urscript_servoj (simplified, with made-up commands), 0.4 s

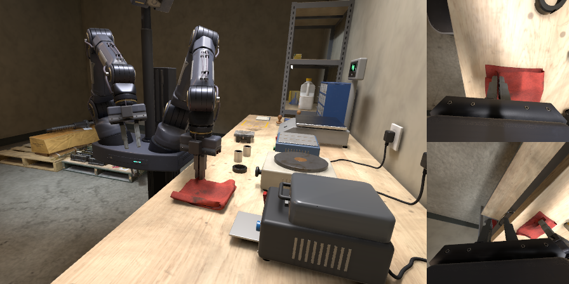R joints -60 48 -13 81 -5 45 17, 417 217 103, 24 29 -93, -59 80 10, 25. L joints 24 19 -6 96 -19 56 -24, 408 441 33, 0 0 -100, 9 100 0, 3. Torso joints 496. Camera 1036 672 321, -92 -28 -27, -30 95 3
right: servoj([-1.0456, 0.8384, -0.2192, 1.4214, -0.0804, 0.7833, 0.3040])
right: rq_move(197)
left: servoj([0.4130, 0.3362, -0.0993, 1.6771, -0.3310, 0.9825, -0.4257])
left: rq_move(247)
set_torso([0.496])

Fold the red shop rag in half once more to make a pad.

left: servoj([0.4279, 0.3408, -0.0696, 1.5740, -0.3247, 1.0817, -0.5825])
left: rq_move(242)
